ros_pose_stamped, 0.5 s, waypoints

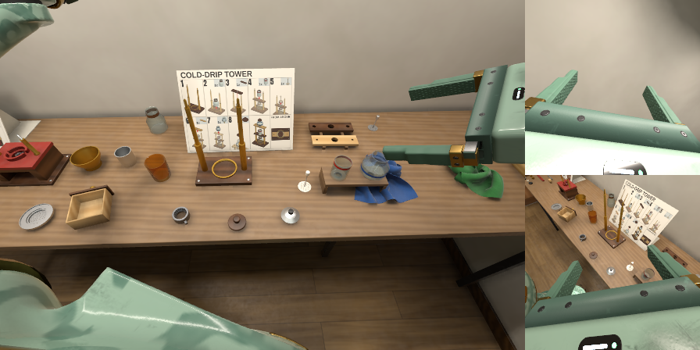R 431 -74 1264, 29 79 -54, 95 -19 23, 110. L 598 604 1394, 96 19 21, 13 -96 26, 110. Base. Camera 107 27 1474, 59 22 -78, 35 -94 0
right_pose: {position: {x: 0.4307, y: -0.0739, z: 1.2641}, orientation: {x: -0.643, y: -0.597, z: -0.427, w: 0.217}}
right_gripper: {position: 0.1100}
left_pose: {position: {x: 0.5977, y: 0.6044, z: 1.3939}, orientation: {x: 0.612, y: 0.145, z: 0.777, w: 0.028}}
left_gripper: {position: 0.1100}
base: {forward: 0.0000, left: 0.0000, turn_left: 0.000}

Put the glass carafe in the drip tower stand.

right_pose: {position: {x: 0.4306, y: -0.0739, z: 1.2639}, orientation: {x: -0.643, y: -0.597, z: -0.427, w: 0.217}}
left_pose: {position: {x: 0.6225, y: 0.5642, z: 1.2586}, orientation: {x: 0.744, y: -0.081, z: 0.659, w: 0.076}}
